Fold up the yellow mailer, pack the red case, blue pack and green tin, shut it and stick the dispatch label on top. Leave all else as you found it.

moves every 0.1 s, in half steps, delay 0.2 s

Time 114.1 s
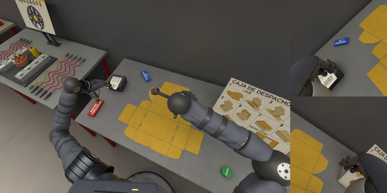C556 R528650333500600500556500583096t515488623i521606624m504606625r487607622l472604602e577616263 L426666369500600500444500417096t515512623i521394624m504394625r487393622l472396602e370675313

hold
R500494500 L500494500
R500484500e500484500 L500484500e500484500
R500476500e500476500 L500476500e500476498
R500480498e502480500 L500480498e500480498
R500494498
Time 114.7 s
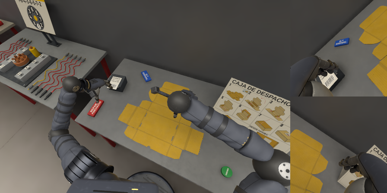C556 R528648333500600500556500583096t515488623i521606624m504606625r487607622l472604602e577615263 L426663369500600500444500417096t515512623i521394624m504394625r487393622l472396602e370673314

hold
hold
hold
hold
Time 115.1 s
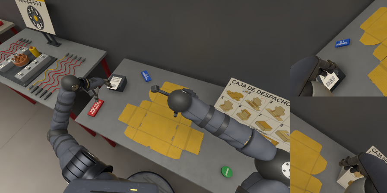C556 R528646333500600500556500583096t515488623i521606624m504606625r487607622l472604602e577613263 L426662369500600500444500417096t515512623i521394624m504394625r487393622l472396602e370671313

B500500497
B500500485
B500500466
R506500499 L504500500 B500500449
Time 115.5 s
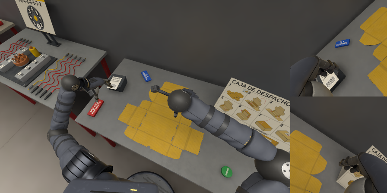C556 R528646333500600500556500583096t515488623i521606624m504606625r487607622l472604602e577613262 L426662369500600500444500417096t515512623i521394624m504394625r487393622l472396602e370671313

L508498499 B500500442
L506498499 B500500445
B500500457
B500500474
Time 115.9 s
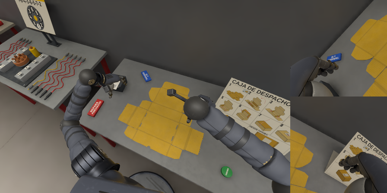C556 R543646324500600500567500574096t515488623i521606624m504606625r487607622l472604602e582613247 L446662373500600500433500425096t515512623i521394624m504394625r487393622l472396602e383670325

L494500501 B497500492
R496500502 L494500501 B487500501
B472500502
B458500501
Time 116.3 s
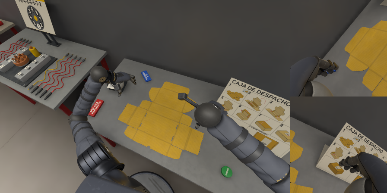C556 R551646316500600500573500568096t515488623i521606624m504606625r487607622l472604602e583613237 L459662374500600500427499432096t515512623i521394624m504394625r487393622l472396602e393670332

R491492489 B449500501
L495496491 B444500500
B443500500
B448500500
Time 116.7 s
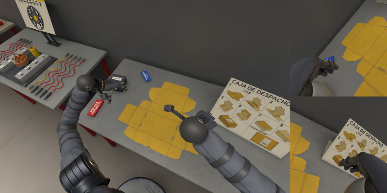C556 R537646303500600500573500569096t515488623i521606624m504606625r487607622l472604602e571613226 L444662361500600500427500431096t515512623i521394624m504394625r487393622l472396602e380670321

B458500500
B471500500
B486500500
B497500507
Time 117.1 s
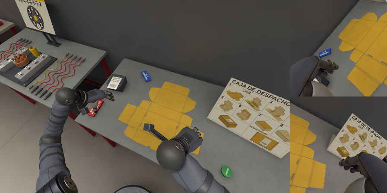C556 R521646289500600500573500569096t515488623i521606624m504606625r487607622l472604602e555613211 L428662346500600500427500431096t515512623i521394624m504394625r487393622l472396602e364671305

B501500522
R502502504 B501500540
R492498501 L492498499 B500500554
L490498497 B500500563
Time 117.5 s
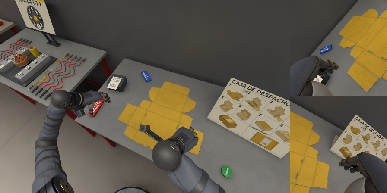C556 R519646290500600500571500570096t515488623i521606624m504606625r487607622l472604602e552613212 L425662345500600500429500430096t515512623i521394624m504394625r487393622l472396602e359671301

B500500566
R502500500 B500500563
L502500500 B500500554
B500500541
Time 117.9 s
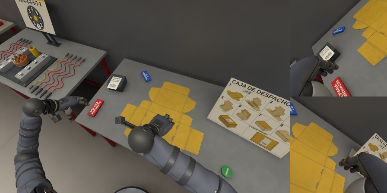C556 R496646305500600500555500583096t515488623i521606624m504606625r487607622l472604602e547613233 L393662339500600500445500417096t515512623i521394624m504394625r487393622l472396602e341671286

L502498498 B500500525
R504500498
L506498501
hold
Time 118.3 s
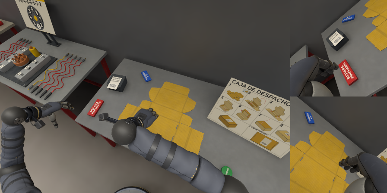C556 R483646311500600500546500589096t515488623i521606624m504606625r487607622l472604602e541612247 L377662334500600500454500411096t515512623i521394624m504394625r487393622l472396602e330671272

hold
hold
hold
Li499500500m500504500
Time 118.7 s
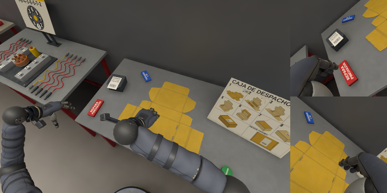C556 R484646311500600500546500589096t515488623i521606624m504606625r487607622l472604602e541613246 L378662334500600500454500411096t515512623i521394624m504394625r487393622l472396602e330671273

Li498500500m500524497r500516501l500505502
Li496500500m501550480r500543492l502529507
Li495500500m502554456r502562465l506557491
Lm502533457r503547448l507557463
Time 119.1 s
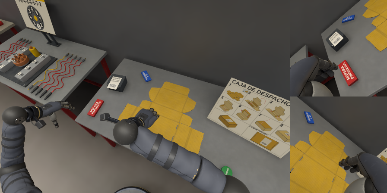C556 R484646311500600500546500589096t515488623i521606624m504606625r487607622l472604602e541613246 L378662334500600500454500411094t515512623i520394624m504411624r487404623l472400604e330671273

Lm501511475l504531455
Lm500502493r501503481l501507468
Lm500501495l500500490
Lr500499496l501500495
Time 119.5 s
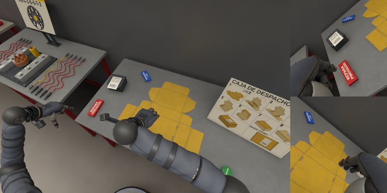C556 R484646311500600500546500589096t515488623i521606624m504606625r487607622l472604602e541613246 L378662334500600500454500411071t515512623i515396624m506456579r490461571l478462567e330671273

Ri499500500m500496500
Ri497500500m500476497r500484501l500495502 Lr500500498l500500498
Ri496500500m501450480r500456492l502471507 Lr500500499
Ri495500500m502446456r502439465l506443491
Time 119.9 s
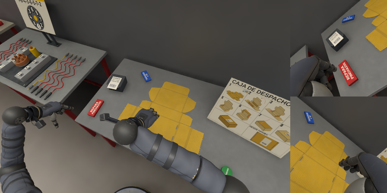C556 R484646311500600500546500589096t515488623i521606624m504605625r487607622l472604602e541613246 L378662334500600500454500411071t515512623i515396624m506456575r490460567l479461560e330671273

Rm502467457r503454448l507443463
Rm501489475l504469455
Rm500497493l501493468
Rm500499495l500500490
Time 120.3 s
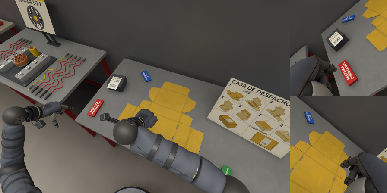C556 R484646311500600500546500589072t515488623i515605624m506545581r490540579l479540581e541613246 L378662334500600500454500411071t515512623i515396624m506456574r490460566l479461560e330671273

Rr500500495l501500495
hold
Rr500500498l500500498
Rr500500499
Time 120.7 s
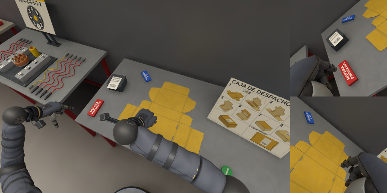C556 R484646311500600500546500589072t515488623i515605624m506544575r490540569l479538562e541613246 L378662334500600500454500411071t515512623i515396624m506456574r490460566l479461560e330671273

hold
hold
hold
hold
hold
Rl500501500
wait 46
R500500500500500502500
R494502499499502506500
R486506499499502514500
R478510496496504522500e504504498
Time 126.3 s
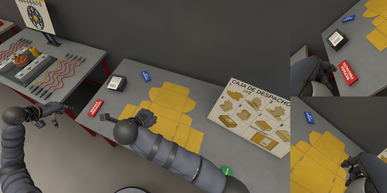C556 R484646311500600500546500589072t515488623i515605624m506544574r490540566l478539560e541613246 L378662334500600500454500411071t515512623i515396624m506456574r490460566l479461560e330671273

R472514495495506530500e506504497
R464512494492508537500e510514497
R455512492489512547500e510522499
R447508489487516555500e512522497
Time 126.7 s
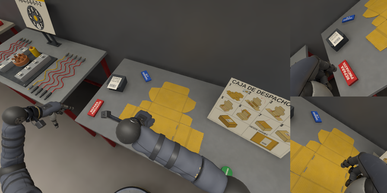C556 R479648310484599498548510587072t515488623i515605624m506544574r490540566l478539560e542614246 L378662334500600500454500411071t515512623i515396624m506456574r490460566l479461560e330671273

R441500488484520561500e515522495
R439490486477524568500e517530496
R439478486470528575500e517536496
R441466488464534581500e517534494
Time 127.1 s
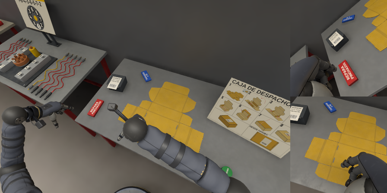C556 R465649307442581492548542577072t515488623i515605624m506544574r490540566l478539560e544619246 L378662334500600500454500411071t515512623i515396624m506456574r490460566l479461560e330671273

R446452493457538586500e519534490
R456436500449540591500e519540490
R471422509440542595500e521544486
R490412519430544598500e522544484
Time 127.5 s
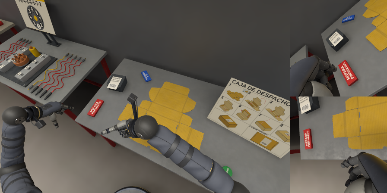C556 R452640305408538495530579553072t515488623i515605624m506544574r490540566l478539560e548626244 L378662334500600500454500411071t515512623i515396624m506456574r490460566l479461560e330671273

R513410531420544603500e519548486
R538410544411542606500e520548482
R563420554405538607500e520550478
R588434565401532611500e518550478
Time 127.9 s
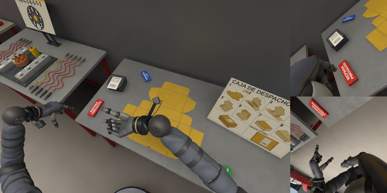C556 R450617312412466532463593497072t515488623i515605624m506544574r490540566l478539560e552635241 L378662334500600500454500411071t515512623i515396624m506456574r490460566l479461560e330670273

R609454573396528616500
R627480577392524618500
R637506574394520622500
R644536568395518626500
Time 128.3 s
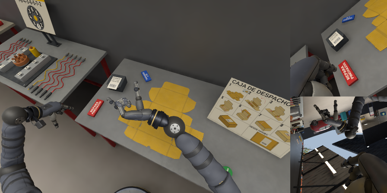C556 R468605326456454577410530468072t515488623i515605624m506544574r490540566l478539560e556644237 L378662334500600500454500411071t515512623i515396624m506456574r490460566l479461560e330671273

R645564560399516629500
R640588550403516631500
R629610537407516631500
R615626519411518632500e510542465
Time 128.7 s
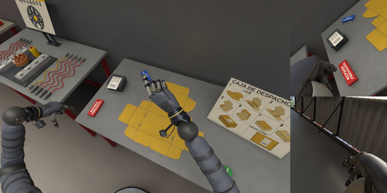C556 R504616343491513599438421505072t515488623i515605624m506544574r490540566l478539560e559654230 L378662334500600500454500411071t515512623i515396624m506456574r490460566l479461560e330671273

R600634502415520630500e510538465
R584638486419524627500e508536465
R565640472422528619500e505534466
R550622467433528570500e505522474
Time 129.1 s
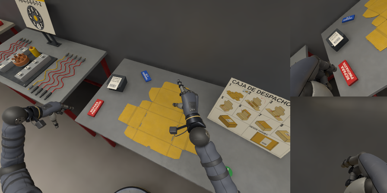C556 R526645345465554577528428563072t515488623i515605624m506544574r490540566l478539560e561663223 L378662334500600500454500411071t515512623i515396624m506456574r490460566l479461560e330671273

R540596464445516507500e503506488
R536574461453506469500e502496498
R536564457456500459500e500498500
R535556451457498464500e500500500
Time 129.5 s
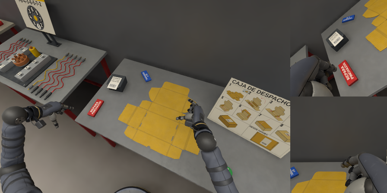C556 R536670337455570555559477577072t515488623i515605624m506544574r490540566l478539560e562668217 L378662334500600500454500411071t515512623i515396624m506456574r490460566l479461560e330671273

R533550449457496468500e502496500
R529544449461494472500e502496502
R525536450464494476500e500498500
R523530452466494479500e500498500
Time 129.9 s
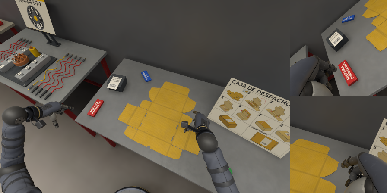C556 R544682326475593529553488584072t515488623i515605624m506544574r490540566l478539560e563668217 L378662334500600500454500411071t515512623i515396624m506456574r490460566l479461560e330671273

R520522456470494483500e500498502
R516518459473494485500e500500502
R513514465477494488500e502496500
R511510471481496492500e500498500
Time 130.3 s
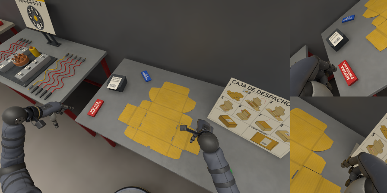C556 R550689315488599505548501588072t515488623i515605624m506544574r490540566l478539560e563667217 L378662334500600500454500411071t515512623i515396624m506456574r490460566l479461560e330671273

R508506477486496495500
R504504484490496495500
R503502492
R500500498498500500500
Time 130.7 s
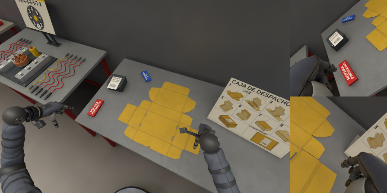C556 R552691309494600493546509588072t515488623i515605624m506544574r490540566l478539560e563667216 L378662334500600500454500411071t515512623i515396624m506456574r490460566l479461560e330671273

hold
hold
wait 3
R517530532t500505502i500489502 L542524524t500495501i500505501
R534558564t500512501i500482498 L581546550498500502500t500488501i500512501
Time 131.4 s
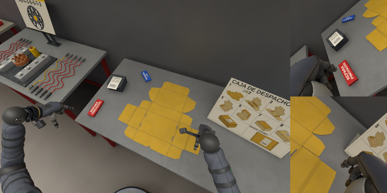C556 R552691308495599491545511589072t515488623i515605624m506544574r490540566l478539560e563667216 L378662334500600500454500411071t515512623i515396624m506456574r490460566l479461560e330671273

R536568568i500485496 L587552555496500502500t500487501i500511500e489432531
R529558553t500511499i500488487 L574546547t500489498i500507498e495434532
R522552540t500510494i501488485 L564542541498498500500t500490492i500509488e524486543
R517556532t500512487i501490489 L572544543t500487484i500512482e564542561
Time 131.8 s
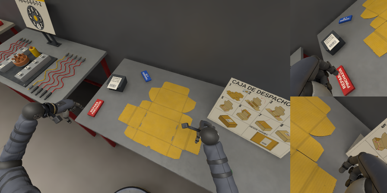C556 R557700318495599490545511589053t515498624i515588622m506544574r490540566l478539560e559668222 L391669342499600498454498411054t515501624i515408626m506456574r490460566l479461560e328662277

R513566529t501511484i501497495 L587550553498500500500t501490485i501510485e588564569
R510552519t500509488i500499499 L597556560t500493493i500500499
R505520507t500504498i501495498m500500499r500501500 L599556560498500502500t500493498i501505499m500500498r500500498l500499499
Rt499499500i500499500m500499500 L599556558498500502500t500497498i500503498m500501500r500499500l500499500
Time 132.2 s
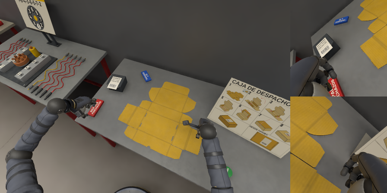C556 R561711324495599491545511589033t516511615i516576608m506544574r490540566l478539560e554671228 L404678350499600496454496411033t516487613i515421611m506456574r490460566l479461560e340666289

Rt500503498i500498500m500499500 L597556558t500496499i501506498m500500499r500500499l500500499
R500500500t501510495i501494498m500500498r500500498l501500498 L597560560500500502500t500503499i500499499m500500501r500500501l501500501
Rt501502498i500502500m500501500r500500501l501500500 L596562562498500502500t500501499i500499499
Rr500500501 L593562559498498502500
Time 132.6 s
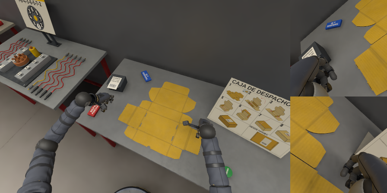C556 R562715326495599491545511589027t516516609i516574607m506543574r490540566l478539560e553671228 L426690363497600493454493411024t516481607i516426608m506457574r490460565l478461559e362674300

L583564552
L564570542500500500500
L545576533
L522556520
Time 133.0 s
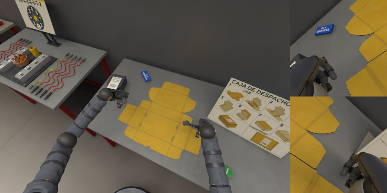C556 R562716326495599491545510589025t517520606i517575607m506544574r490540566l479539559e553672228 L446703375495599491454490412026t516481606i516425607m506457574r490460566l479461560e384676306

hold
L496504502
hold
hold
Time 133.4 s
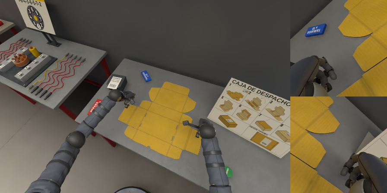C556 R562716326495599491545511589026t517519606i516576607m506544574r490540566l479539560e553672228 L455715381495599491454489412026t516481606i516425607m506457574r490460566l479461560e392677306

hold
R500522498 L500524498
R500544496 L498546496
R500552496 L500552496
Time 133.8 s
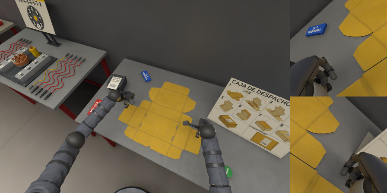C556 R562716326495599491545511589026t517519606i516576607m506544574r490540566l479539560e553672228 L455715381495599491454490412026t516481606i516425607m506457574r490460566l479461560e392678306

R500542500 L500540498
R500522500 L500522500
L498508500
Ri500500501
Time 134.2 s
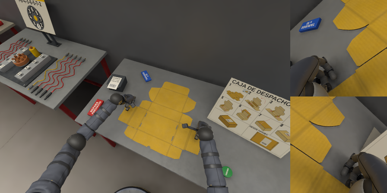C556 R562725326495599491545511589026t517519606i516576607m506544574r490540566l479539560e551675228 L455725381495599491454490412026t516481606i516425607m506457574r490460566l479461560e392681304

R500504500
R498504498 L498502498
R491502485 L491500485i500499501
R485500470 L485498470
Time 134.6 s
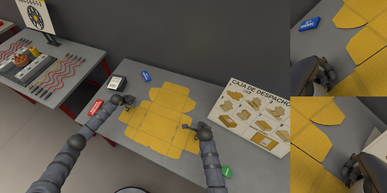C556 R562725326495599491545510589026t517519606i517575607m506544574r490540566l479539560e551675228 L455725381496600491454490412026t516481606i516425607m506457574r490460566l479461560e392681304

R480498456 L480498460
R475498449i499500501 L476498453
R473500445 L473498449
R469500443 L471500445
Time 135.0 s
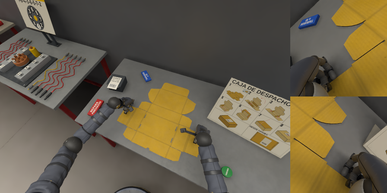C556 R558725319495599491545510589026t517519606i516576608m506544574r490540566l479539560e554678222 L451725374495600491454490412026t516481606i516424608m506457574r490460566l479461560e387684302

R469500443498502500500 L469500445e446508479
R469500443 L469500445i500501500
R469502443e517502453 L471500445498502500500
R470502441 L471500445
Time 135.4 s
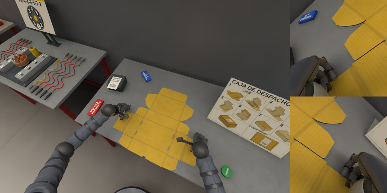C556 R552725307496599491546510588026t517519606i516576608m506544574r490540566l479539560e558681211 L445725363495600492454490412026t516481606i516424608m506457574r490460566l479461560e375687297

R470502441i500499500 L471500445
R469500443 L471500445
R471500449 L473500449
R476500455 L476500455
